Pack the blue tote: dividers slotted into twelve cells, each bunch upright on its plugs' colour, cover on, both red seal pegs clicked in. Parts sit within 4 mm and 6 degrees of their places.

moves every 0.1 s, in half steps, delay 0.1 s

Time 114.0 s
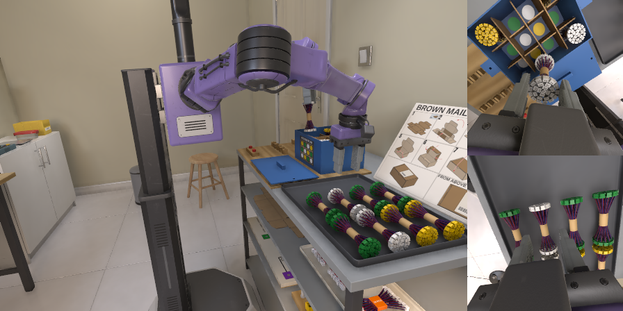C516 R576570432499600507598500519044e514491378 L580531541503599486444490418047e509473597

R498552488 L500498550
hold
hold
hold
hold
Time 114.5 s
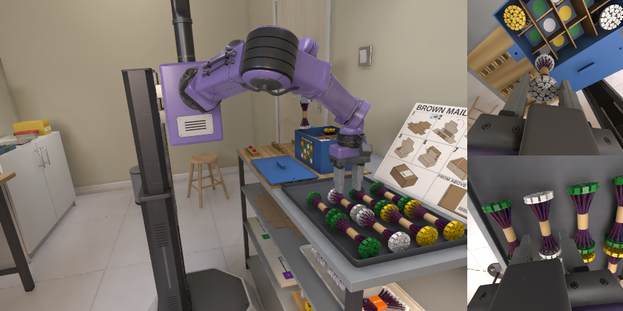C516 R576581428500600500598500519044e517491379 L579531551500600500444500417047e508471596

hold
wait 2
L500500500
hold
hold
L502516500
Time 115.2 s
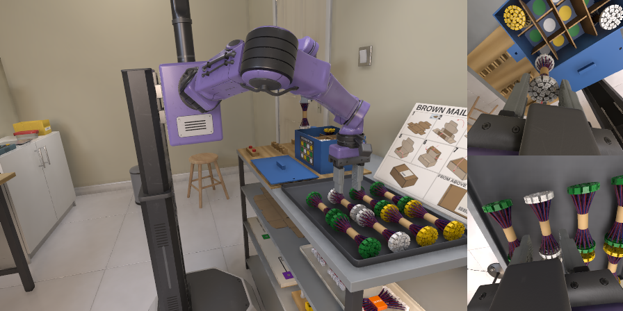C516 R576580428500600500598500519044e517491379 L580531551500600500444500417047e508471596

L500534500
L500546500e510522506
L500550500e510524508
L500556500e512526506
R500502500 L500562500500500500500e510526506
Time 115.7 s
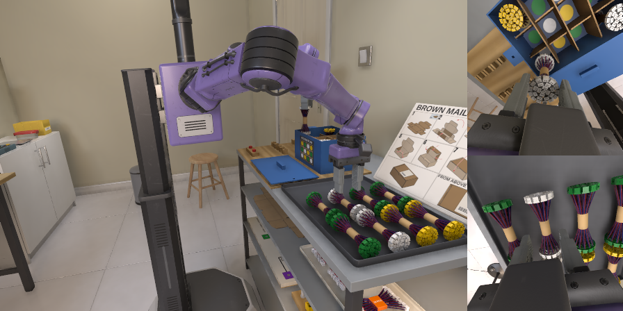C516 R576580428500600500598500519044e517491379 L580539551500600500444500417047e509474597

R500512500 L498568500e512530504
R500522500 L498568500
R500532502 L500568500
R500536502 L500566500
R500538500 L500564500
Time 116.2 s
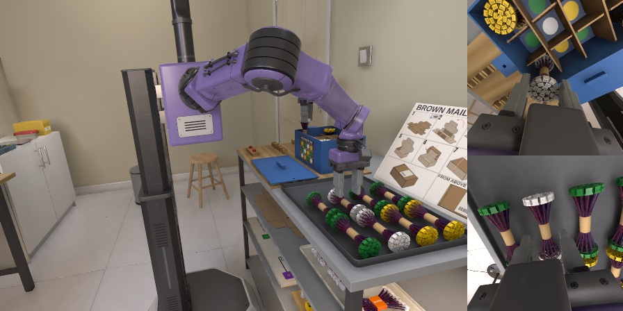C516 R576584429500600500598500519044e518492380 L580553551500600500444500417047e512480598

R500536500 L498564500e512532502
R500530500 L500554500
R500524500 L500544500
R500520500 L500526500
R498518500 L498514500
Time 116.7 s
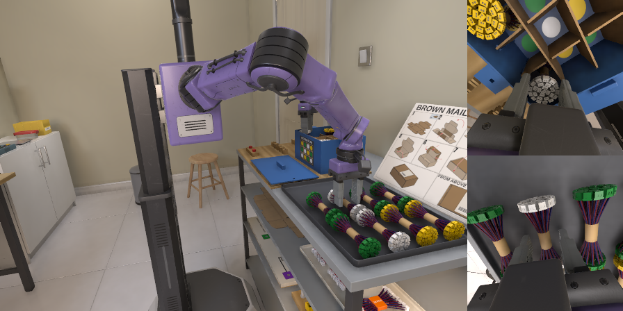C516 R576591429500600500598500519044e521492382 L580565551500600500444500417047e514486598

R500512500
hold
hold
R500500500500500500464 L500500500500500500510
L500500500500500500506
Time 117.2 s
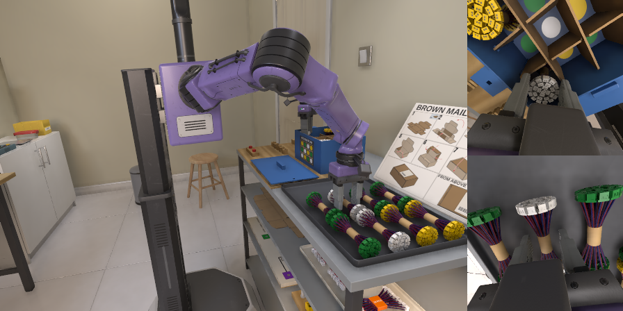C516 R576593429500600500598500519043e522492383 L580566551500600500444500417050e514486598

L500500500
hold
R498494500e496506496 L500494500
R498464500e482498488 L500466498
R500426504e470492482 L500436492496498500500
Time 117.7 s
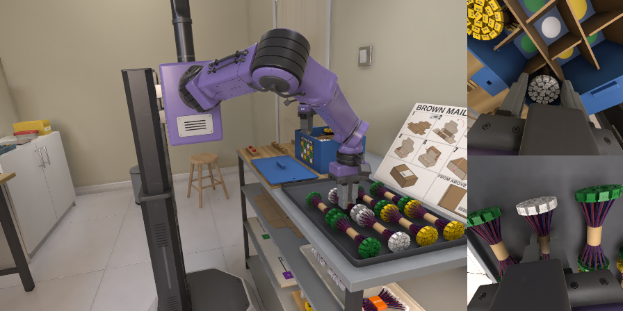C516 R576593428500600500598500519017e522493382 L580566551500600500444500417053e514486598

R502394522508500502500e466488480 L496420466486496496500
R502382542518500504500 L495422438474494492515
R505392570530500508500 L495434416464490488500
R509408590540498508500 L495444408458490488500e486500520
R511422604546500510500 L495450406456488488500e486506522
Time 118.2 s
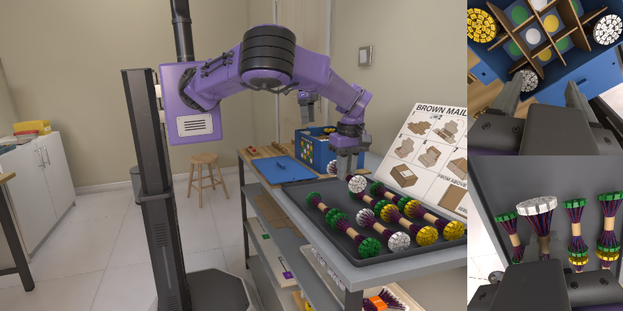C516 R576571436498599512598500519017e516491379 L579551540506599485447490416068e511481599

R511428608550500510500 L495452406456490488500e490510520
R509428608550500510500 L495450404456488486500e492508516
R511428606550500508500 L495448404456488486500e494510514
R511428606550500508500 L495448404456488486500e496510510
R511428606550502508500 L495448406456490488500e498510508
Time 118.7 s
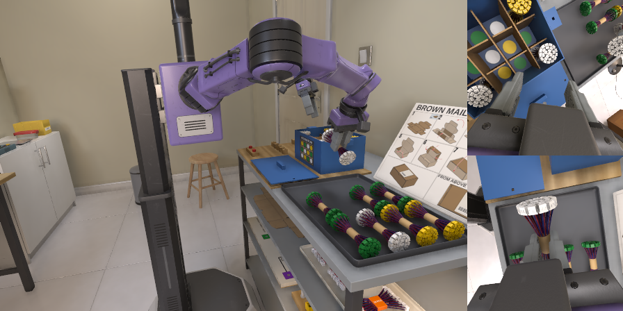C516 R579556459491589545598500519017e520488382 L578540520518588456452468418068e509482603

R511432600548502508500 L495448406456490488500e500510504
R509440586542500508500 L495446406456490488500e504510500
R505458556528500506500 L495450406458488486500e506508496
L497458408462490486500
L499484418470492490500
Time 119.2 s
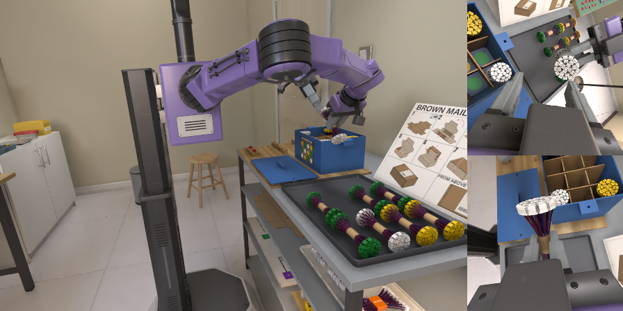C516 R580543477487572568598500519017e525488386 L577529500530568433454448427068e509484603

R500498502 L503508430480496494500
L505530442
L508538452
L506530468
R500500500
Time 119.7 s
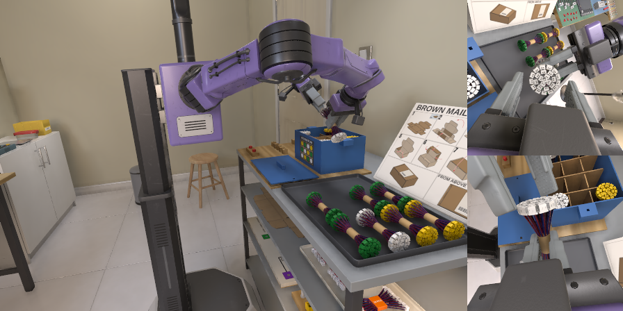C516 R581543477487571569598500519017e525488386 L578532486534559427454442433068e514484597

hold
L498500502500500500468
hold
hold
hold
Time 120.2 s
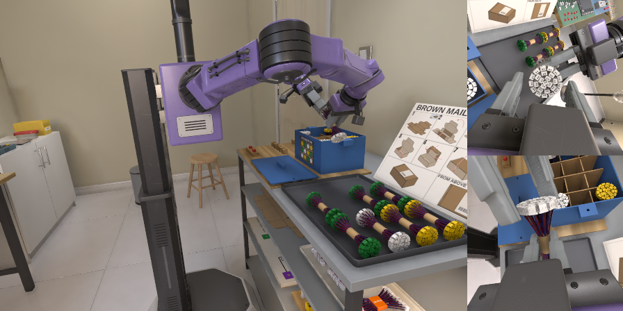C516 R581543477487571569598500519017e525488386 L578533485534559427454442433068e515484595

hold
hold
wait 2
R500500500500500500527
hold
hold
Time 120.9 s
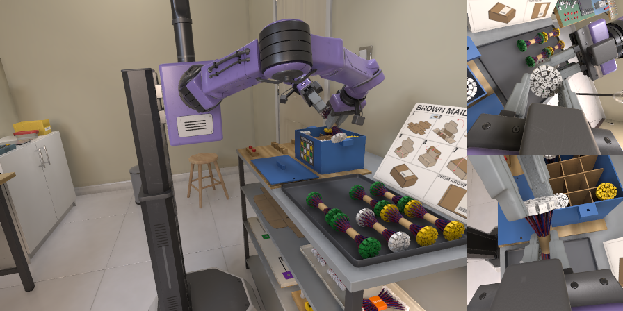C516 R581543477487571569598500519031e525488386 L578533485534559427454442433046e515484595

hold
R502490484 L500500514
R508474456496500498500 L500500538504500500500
R517480430484500496500 L511500560512500502500e484508532
R521510418470500494500 L531498572524500504500e490500516
